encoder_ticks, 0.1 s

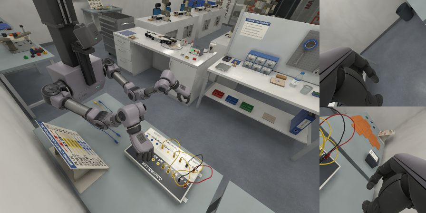R joints 68 -11 66 -29 -93 1, 714 -245 302, 8 -29 -95, 98 -15 13, 11, tips 15 28 124, 22 65 126, 5 43 74, -11 40 66, -27 38 59. L joints 68 -12 65 -31 -92 3, 714 240 302, 8 29 -95, -97 -18 -14, 11, tips 15 -28 124, 22 -64 125, 5 -44 74, -11 -40 66, -27 -37 60. Torso joints 338. Base. Camera 903 -506 936, -32 65 -68, 87 50 6
2827,1922,2800,1722,995,2057,11,15,28,124,22,65,126,5,43,74,-11,40,66,-27,38,59,2827,1912,2792,1697,1000,2077,11,15,-28,124,22,-64,125,5,-44,74,-11,-40,66,-27,-37,60,338,0,0,2048

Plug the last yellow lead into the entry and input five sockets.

2826,1921,2801,1721,995,2059,11,15,27,124,22,65,126,5,43,74,-11,40,66,-27,37,59,2827,1913,2793,1697,1000,2076,11,14,-28,124,21,-64,125,5,-44,74,-11,-40,66,-27,-37,59,338,-2,11,2036
